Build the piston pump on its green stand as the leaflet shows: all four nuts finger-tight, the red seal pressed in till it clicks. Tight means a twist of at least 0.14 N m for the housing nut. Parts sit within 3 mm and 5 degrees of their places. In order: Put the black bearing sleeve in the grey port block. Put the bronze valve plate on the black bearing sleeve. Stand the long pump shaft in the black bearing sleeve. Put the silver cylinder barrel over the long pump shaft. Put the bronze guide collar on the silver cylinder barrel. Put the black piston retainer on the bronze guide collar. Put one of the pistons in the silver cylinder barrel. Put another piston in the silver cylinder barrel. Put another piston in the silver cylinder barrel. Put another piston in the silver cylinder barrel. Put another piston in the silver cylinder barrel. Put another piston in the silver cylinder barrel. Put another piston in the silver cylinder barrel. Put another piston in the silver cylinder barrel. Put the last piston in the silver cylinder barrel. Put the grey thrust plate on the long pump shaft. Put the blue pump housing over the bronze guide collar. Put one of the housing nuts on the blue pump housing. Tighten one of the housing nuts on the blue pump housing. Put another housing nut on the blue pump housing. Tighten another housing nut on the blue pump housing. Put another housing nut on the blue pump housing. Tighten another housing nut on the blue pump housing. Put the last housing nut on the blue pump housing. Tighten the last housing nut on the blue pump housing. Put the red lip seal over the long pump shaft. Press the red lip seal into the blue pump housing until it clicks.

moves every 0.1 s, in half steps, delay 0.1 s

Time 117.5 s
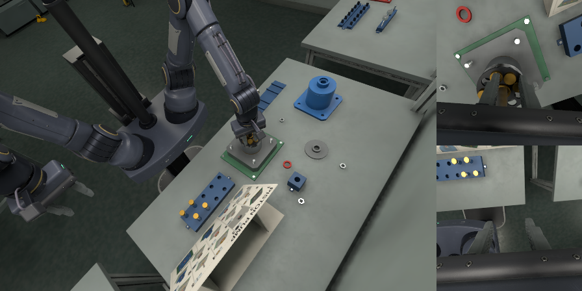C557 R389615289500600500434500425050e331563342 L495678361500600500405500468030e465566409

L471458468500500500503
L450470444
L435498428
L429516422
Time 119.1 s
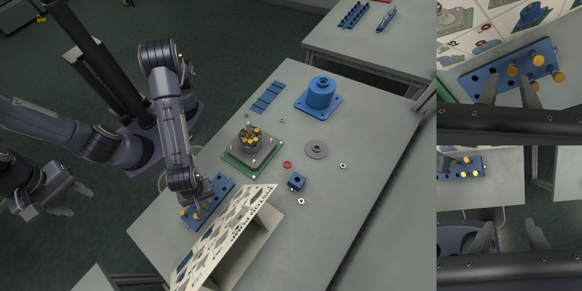C557 R389615289500600500434500425050e331563342 L449687306500600501405500468033e445581369

hold
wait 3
L501498504
hold
L501498504
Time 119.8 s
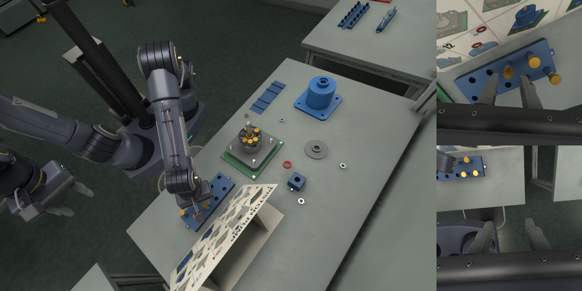C557 R389615289500600500434500425050e331563342 L448687305500600500405500468033e445582368

L501498504
hold
hold
L499518504
L499536504
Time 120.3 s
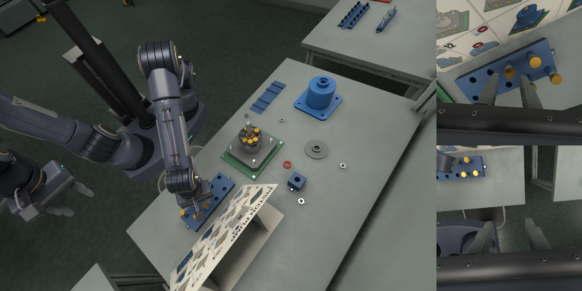C557 R389615289500600500434500425050e331563342 L448687305500600500405500468033e445581368

L501536504
L501524502
L501512502
hold
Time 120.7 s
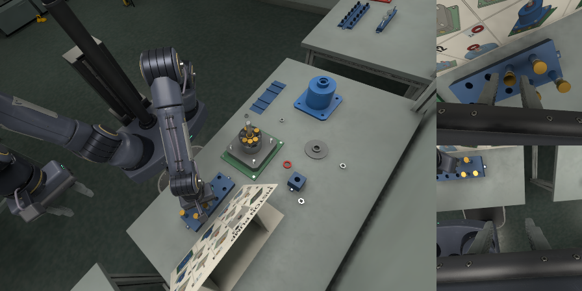C557 R389615289500600500434500425050e331563342 L448694305500600500405500468033e445585365

hold
L499498503500500500476
hold
hold
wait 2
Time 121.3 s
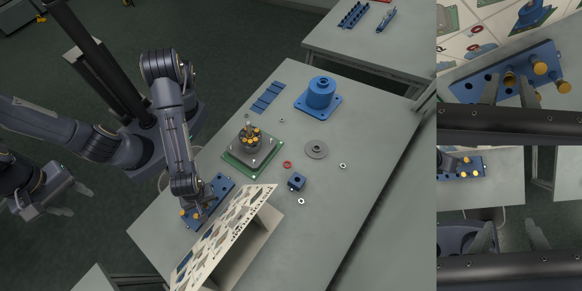C557 R389615289500600500434500425050e331563342 L448694305500600500405500468023e445585365

hold
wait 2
L501464502
L501428504e489466529
L502404506e489458540
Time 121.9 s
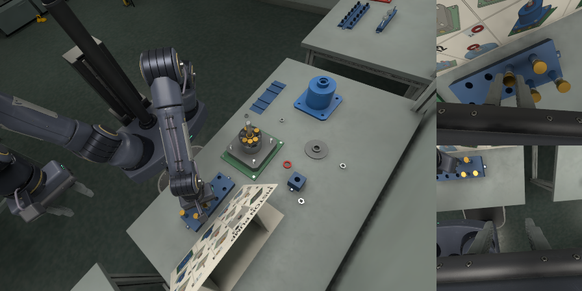C557 R389615289500600500434500425050e331563342 L448692305500600501405500468019e445584366

L508398510499498498500
L529404526500492500500
L552416543500488500500
L570434558500484500500
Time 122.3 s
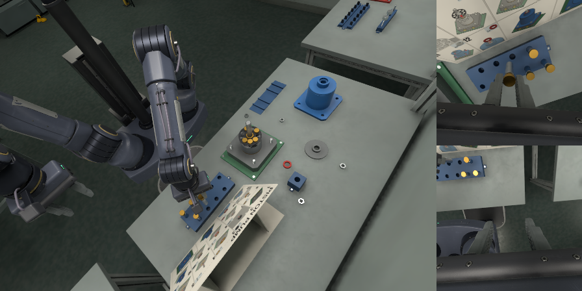C557 R389615289500600500434500425050e331563342 L451671308500600500406500466019e444574376

L577450566500482500500
L580462569500482500500
L583468572500480500500
L583474570500480500500
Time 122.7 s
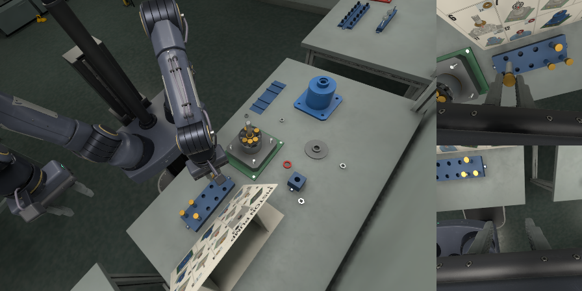C557 R389615289500600500434500425050e331563342 L467660321500600500411500454019e450567390

L583476572502480499500
L585480576502480499500
L582484574500480500500
L579488578500480500500
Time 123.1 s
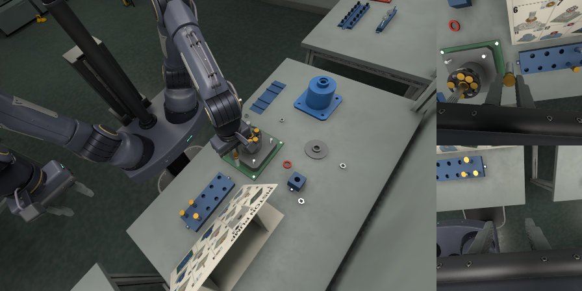C557 R389615289500600500434500425050e331563342 L485655336500600500419500441019e455564401

L577492583500480500500
L567500584500480500500
L554508585500482500500
L530520576501486497500
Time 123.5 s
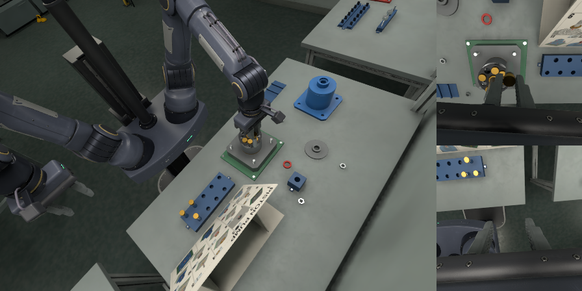C557 R389615289500600500434500425050e331563342 L501654353499600500429499430019e459563411

L505526560501492497500
L493524539500496500500
L489518523
L491508510
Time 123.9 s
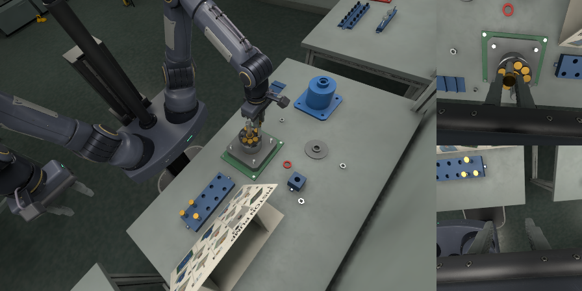C557 R389615289500600500434500425050e331563342 L504659366500600500434500425019e459562418

hold
hold
hold
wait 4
L499508503
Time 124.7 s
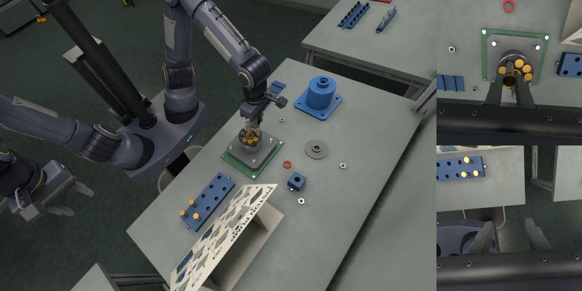C557 R389615289500600500434500425050e331563342 L503660367500600500434500425019e459562418

L499518503
L497526503
L499528503
L499540503
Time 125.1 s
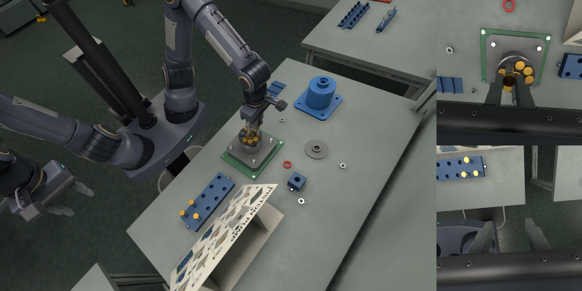C557 R389615289500600500434500425050e331563342 L503665367500600500434500425019e461563416

L498550501
L498550501
L498540501
L498526501
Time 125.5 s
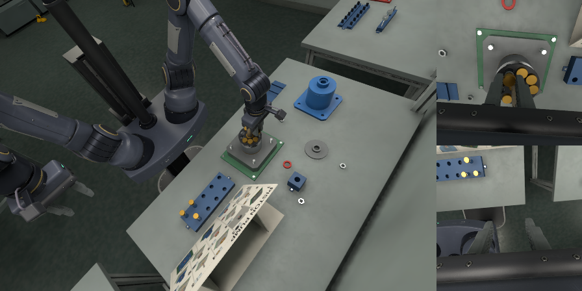C557 R389615289500600500434500425050e331563342 L503675367500600500434500425019e463564412

L498518501
hold
hold
L499498503
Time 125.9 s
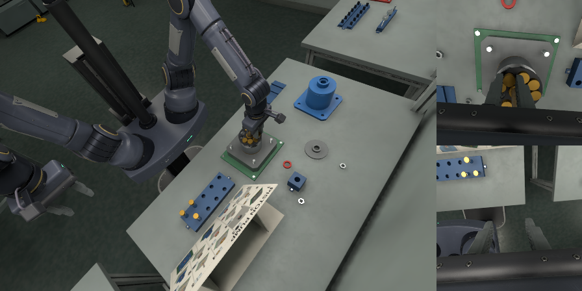C557 R389615289500600500434500425050e331563342 L503678367500600500434500425019e465566409

hold
L498500501500500500515
L498498501500500500511
hold
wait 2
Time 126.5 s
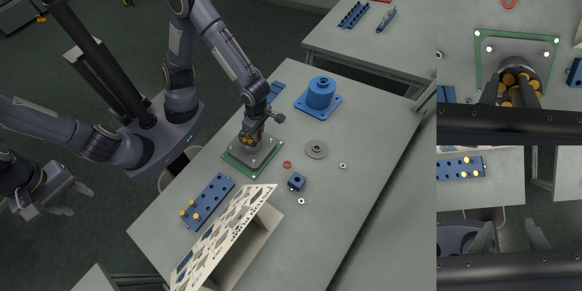C557 R389615289500600500434500425050e331563342 L503678367500600500434500425030e465566409

L499500503
hold
hold
hold
L493478479500504500500
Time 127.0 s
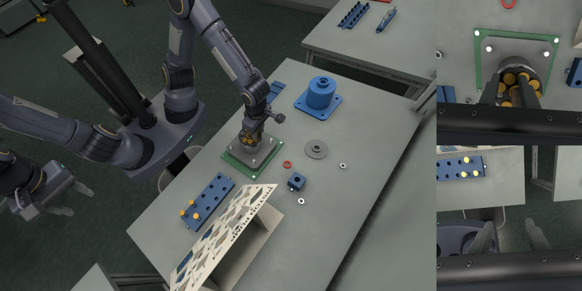C557 R389615289500600500434500425050e331563342 L503678367500600500434500425030e465566409

L483460453500510500503
L473468425500516500500e481502466
L466490406500518500500e487512441
L462504395500520500500
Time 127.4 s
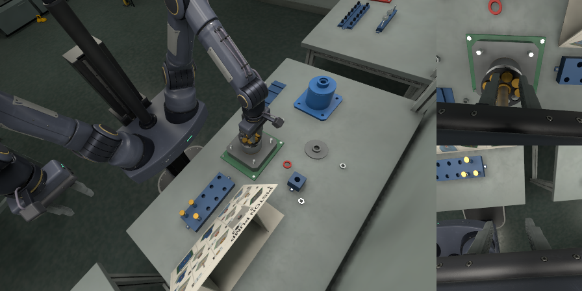C557 R389615289500600500434500425050e331563342 L499673355500600500428500431032e462566403

L458512396500522500500
L451516407499522498500
L438518412497524499500
L425518423498524501500
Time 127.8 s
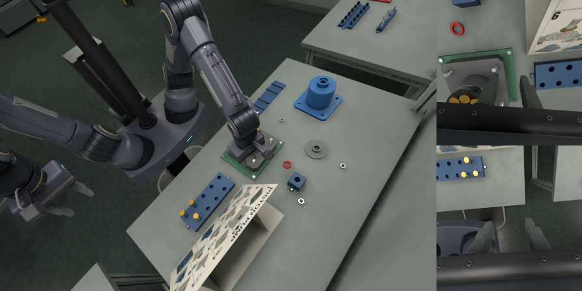C557 R389615289500600500434500425050e331563342 L491675335500600501419501441033e461571391

L414520433498524501500
L406520445500524500500
L400520453500524500500
L396518459498524501500
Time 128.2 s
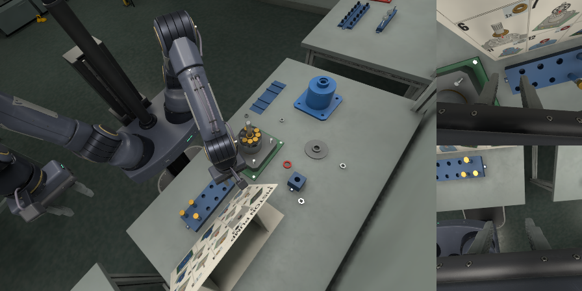C557 R389615289500600500434500425050e331563342 L474680320500600500410500457033e455575381

L399518468498522501500
L395518474498522501500
L401516479500520500500
L414512485500518500500
